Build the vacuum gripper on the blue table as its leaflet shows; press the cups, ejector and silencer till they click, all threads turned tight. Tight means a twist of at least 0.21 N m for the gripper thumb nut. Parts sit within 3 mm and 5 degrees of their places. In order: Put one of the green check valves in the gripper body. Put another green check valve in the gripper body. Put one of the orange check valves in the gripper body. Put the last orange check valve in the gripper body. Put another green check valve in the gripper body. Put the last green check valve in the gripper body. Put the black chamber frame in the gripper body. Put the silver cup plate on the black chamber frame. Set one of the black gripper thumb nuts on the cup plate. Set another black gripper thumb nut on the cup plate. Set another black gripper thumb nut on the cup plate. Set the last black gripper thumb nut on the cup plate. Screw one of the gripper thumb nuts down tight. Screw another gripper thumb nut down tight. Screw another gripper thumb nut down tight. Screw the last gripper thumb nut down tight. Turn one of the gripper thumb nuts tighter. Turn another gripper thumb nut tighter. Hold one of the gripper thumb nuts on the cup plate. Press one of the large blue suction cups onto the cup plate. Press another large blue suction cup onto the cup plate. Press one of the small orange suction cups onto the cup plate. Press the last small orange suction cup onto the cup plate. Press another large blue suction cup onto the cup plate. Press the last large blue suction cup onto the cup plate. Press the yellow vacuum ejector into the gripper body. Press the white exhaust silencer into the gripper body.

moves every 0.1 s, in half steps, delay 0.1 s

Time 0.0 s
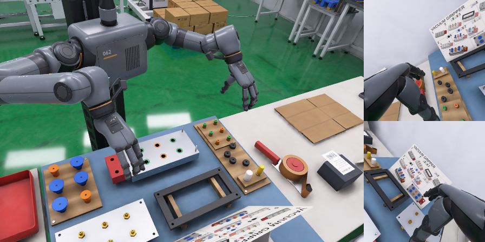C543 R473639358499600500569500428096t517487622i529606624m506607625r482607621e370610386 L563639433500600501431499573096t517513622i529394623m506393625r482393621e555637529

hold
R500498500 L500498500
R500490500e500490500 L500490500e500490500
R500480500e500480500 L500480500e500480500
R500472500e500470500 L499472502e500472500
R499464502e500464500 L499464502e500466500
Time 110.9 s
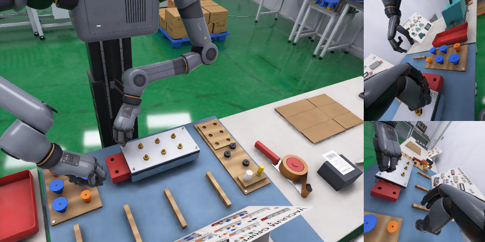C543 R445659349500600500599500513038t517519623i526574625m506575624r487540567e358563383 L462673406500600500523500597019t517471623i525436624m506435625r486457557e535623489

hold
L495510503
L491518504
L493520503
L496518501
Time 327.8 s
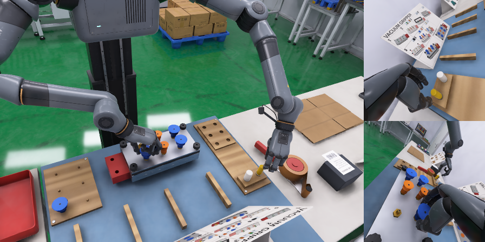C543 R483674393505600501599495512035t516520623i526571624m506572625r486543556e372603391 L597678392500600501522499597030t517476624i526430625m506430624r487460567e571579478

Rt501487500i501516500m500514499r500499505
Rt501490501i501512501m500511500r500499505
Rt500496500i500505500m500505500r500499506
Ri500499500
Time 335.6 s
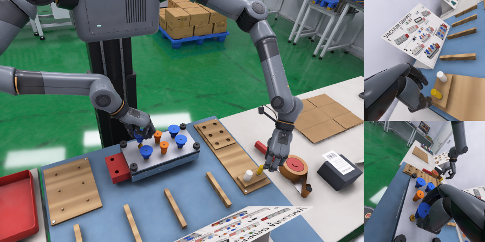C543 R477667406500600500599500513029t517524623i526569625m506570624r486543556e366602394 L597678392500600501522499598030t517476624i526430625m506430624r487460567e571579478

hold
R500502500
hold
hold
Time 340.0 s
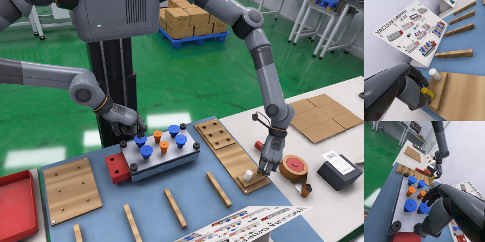C543 R463657393504600501600496499056t517510623i527583625m506583625r487541566e351586396 L594687392499600499522501597018t517470624i525436625m506435624r487460567e569585477

R411500416500526502500 L500500500t500496500i499507499m500505500
R411502414499526504500 Lt500496500i499506500m500505500
R411502414499526504500 Lt500499500i500501500m500501500
R411500414500528502500 Lt502482494i499508497m500507497r500500499
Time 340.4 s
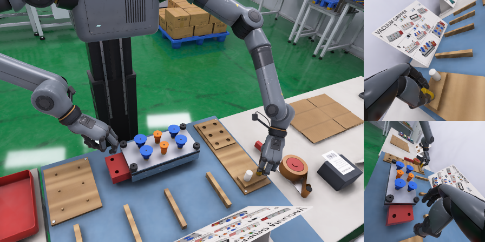C543 R444657375502600500598498480056t517510623i527583625m506583625r487541566e343568400 L594687392499600499522501597012t517469624i525442625m506439625r487460567e569585477

R411500414500528502500 Lt504465484i499516492m500515492r500500497
R413502414501526502500 Lt507455474i498523489m500521488
R418502419501524502500 Li498522489r500500497
R428500430499522504500 Li498523489m500523487r500500497
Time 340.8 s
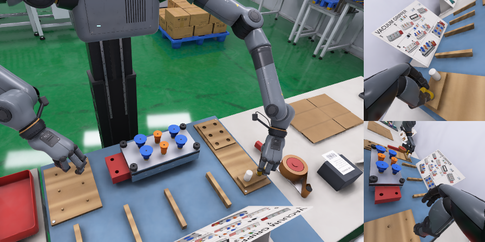C543 R425657357501600501592499461056t517510623i527583625m506583625r487541566e341555402 L594687392499600499522501597007t517465623i524443624m506439624r487460564e569585477

R446500449499516504500 Lr500500497
R466500468500510502500 Lt507459476r500500497
R485500484
Lr500499497
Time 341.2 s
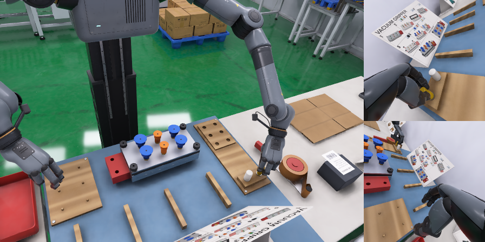C543 R417657349500600500588500453056t517510623i527583625m506583625r487541566e341552402 L594687392499600499522501597007t517465623i524443624m506439624r487460560e569585477

hold
hold
L500482500r500499498
L500460500
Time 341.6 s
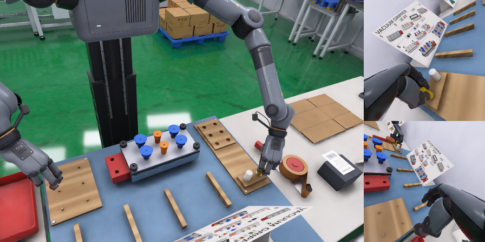C543 R417657349500600500588500453056t517510623i527583625m506583625r487541566e341552402 L594686392499600499522501598007t517465623i524443624m506439624r487459558e569584477

L494424501500502500500e526434522
L481398502500502500500
L451392501500504500500
L416408501500506500500
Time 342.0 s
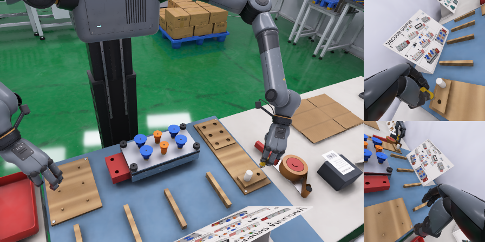C543 R417657349500600500588501453056t517510623i527583625m506583625r487541566e341552402 L589667392500600499524501597007t517465623i524443624m506439624r487458556e574568484

L389430501502508500500
L376454502501508502500
L366474502500510502500
L366488504500510502500
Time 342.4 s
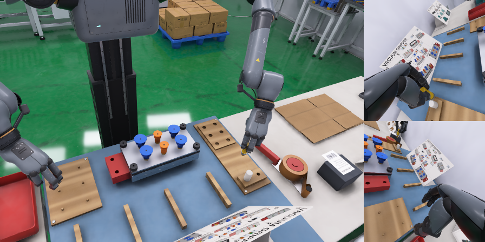C543 R417657349500600500588500453056t517510623i527583625m506583625r487541566e341552402 L564656393500600500530500595007t517465623i524443624m506439624r487458556e575557489

L364496503500510502500
L364498501500510502500
L364498501500508500500
L367498500498508500500
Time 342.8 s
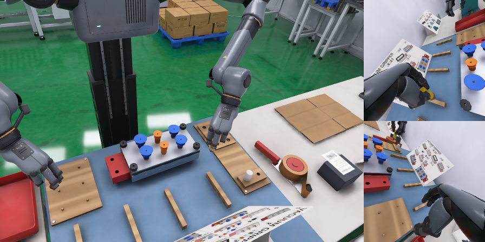C543 R417657349500600500588500453056t517510623i527583625m506583625r487541566e341552402 L534655393500600500536500593007t517465623i524443624m506439624r487458556e575567489

L365500499498510501500
L366500502500510502500e485558460
L368500502500510500500e479558450
L368500502500510500500e472564444
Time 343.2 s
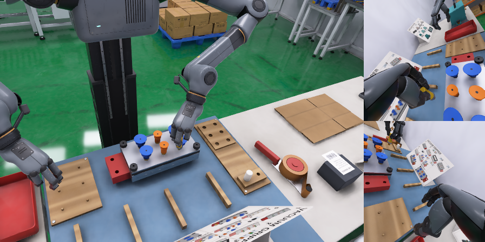C543 R417657349500600500588500453056t517510623i527583625m506583625r487541566e341552402 L505655393500600500543500590007t517465623i524443624m506439624r487458556e571580481

L366500502500510502500e463568440
L364500501500510502500e454566434
L364500503500510500500e444564430
L368506504498510500500e434562431
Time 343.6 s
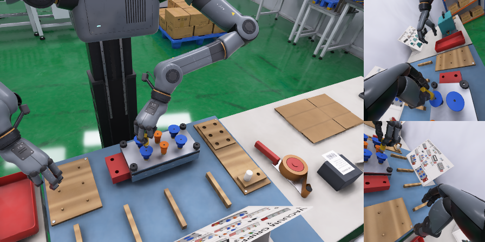C543 R417657349500600500588500453056t517510623i527583625m506583625r487541566e341552402 L476655394499600500550500587007t517465623i524443624m506439624r487458556e561594467

L378524503498508500500e428560440
L395546502500508500500
L428560502
L463562502500502502500
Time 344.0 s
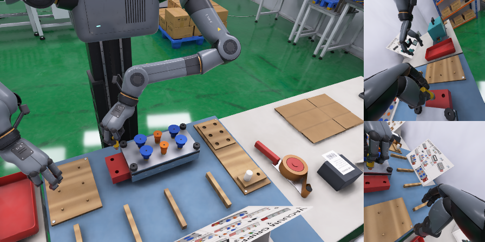C543 R417657349500600500588500453056t517510623i527583625m506583625r487541566e341552402 L454664394500600500554500584007t517465623i524443624m506439624r487458556e547606457

L487548501
L500528502
L502512500
hold
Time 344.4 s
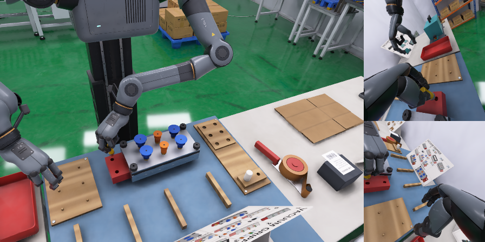C543 R417657349500600500588500453056t517510623i527583625m506583625r487541566e341552402 L452671394499600500554501584007t517465623i524443624m506439624r487458556e544609458

L500502500
hold
L502500500
hold
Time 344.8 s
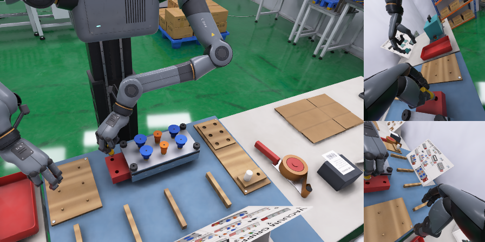C543 R417657349500600500588500453056t517510623i527583625m506583625r487541566e341552402 L452671394499600500554501584007t517465623i524443624m506439624r487458556e544609459

hold
hold
L500512502496500501500t507459477m500524486r500499500
L501526502491500504500
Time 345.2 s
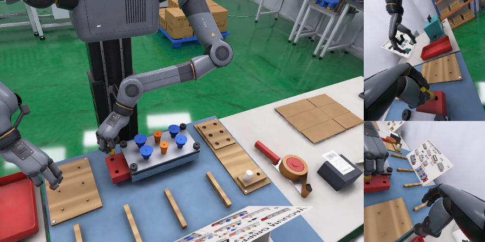C543 R417657349500600500588500453056t517510623i527583625m506583625r487541566e341552402 L452672394499600498554502584007t517465623i524443624m506439624r486458556e543610459

L503532505491500504500
L501530502
L500530500
L500528500
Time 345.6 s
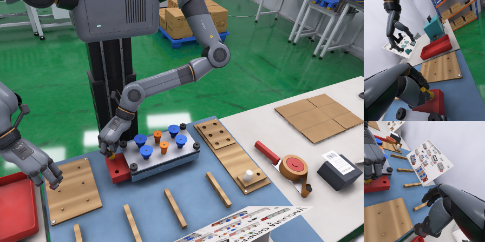C543 R417657349500600500588500453056t517510623i527583625m506583625r487541566e341552402 L452679395497600494554506584007t517465623i524443624m506439624r486457556e542613464

L500526500e494502499
L504530501e494504499
L504522501502500499500t507458475i498522489m500522488
L504512501
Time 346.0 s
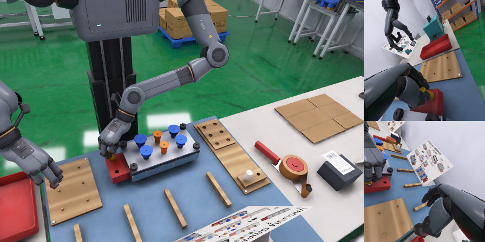C543 R417657350500600500588500453056t517510623i527583625m506583625r487541566e341552402 L452679395497600493555507583007t516464623i524443624m506439624r486457556e542613463

L502502500
L502494500
L501494502
L501494502
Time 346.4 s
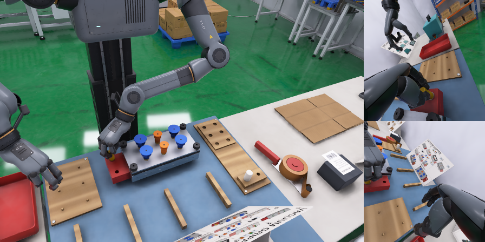C543 R417657349500600500588500453056t517510623i527583625m506583625r487541566e341552402 L452679395497600495555506584007t516464623i524443624m506439625r486457556e542613463

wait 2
L502494500t505468484i499517492m500518491
Lt501488496i500506498m500506498
Lt500501500i500499500m500499500
Lt500501500i500499500m500499500
Lt500502500i500499500m500499500
Lt500502499i500499499m500499499
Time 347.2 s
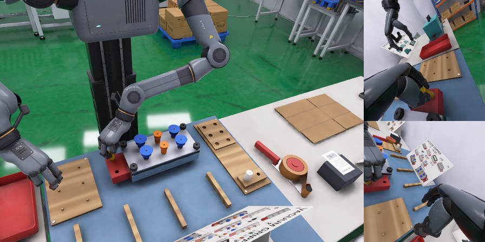C543 R417657349500600500588500453056t517510623i527583625m506583625r487541566e341552402 L452679395497600495555506584012t516467623i525440625m506436625r486457556e542613463

Lt500506500i500495499m500496499r500501502
Lt500509500i501490499m500492499r500501505
Lt500507501i501490500m500493500r500503507
L500500502i501494501m500498500r500502507
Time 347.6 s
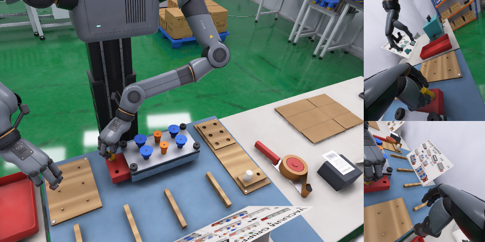C543 R417657349500600500588500453056t517510623i527583625m506583625r487541566e341552402 L452678394497600494555506584025t516473623i525433624m506430624r487458560e542613463

Li500499501m500502500r500501505
Lr500500503
Lr500500502
Li500501500
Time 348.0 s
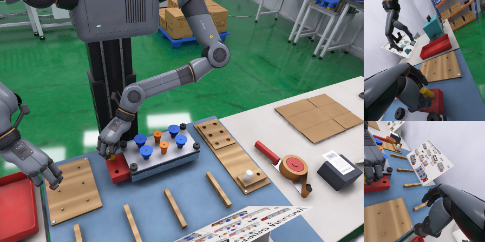C543 R417657349500600500588500453056t517510623i527583625m506583625r487541566e341552402 L452678395497600495555506584028t516476623i526431625m506431624r487460566e542613463

hold
L500498500
L500484500
L502464500
L515442499
L533430497500498500500t501503500i500497500m500497500
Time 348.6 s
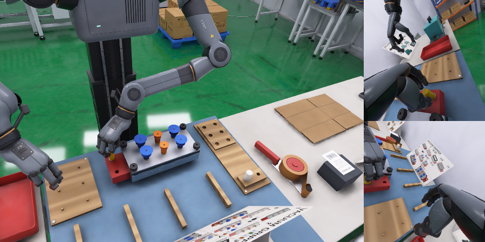C543 R417657349500600500588500453056t517510623i527583625m506583625r487541566e341552402 L453673395497600495554506584028t516476623i526431625m506431624r487460567e545610462

L567446495502494500500t500504500i500496500m500496500e555454511
L600470492502492499500t500504500e565446528
L621488491502492499500t500502500e566444544
L629496491502490500500e560442551
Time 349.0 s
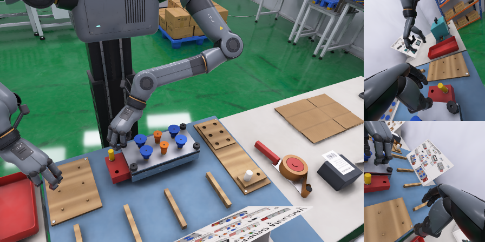C543 R417657349500600500588500453056t517510623i527583625m506583625r487541566e341552402 L469663393498600495551505586035t517479623i526427625m506427624r487460567e558599468

L629500491502490500500e554438550
L630500489502490499500
L632500490502490499500
L631502491502490499500
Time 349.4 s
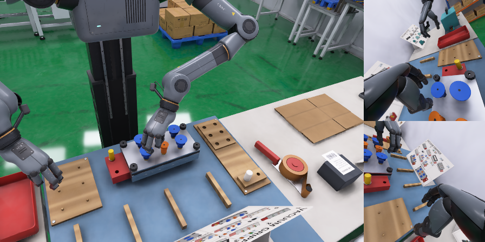C543 R417657349500600500588500453056t517510623i527583625m506583625r487541566e341552402 L497663391498600496544504590036t517479623i526427625m506427624r487460567e568586478

L632500490502490499500
L632500490502490499500
L632500490502490499500
L631500491502490499500e513440505
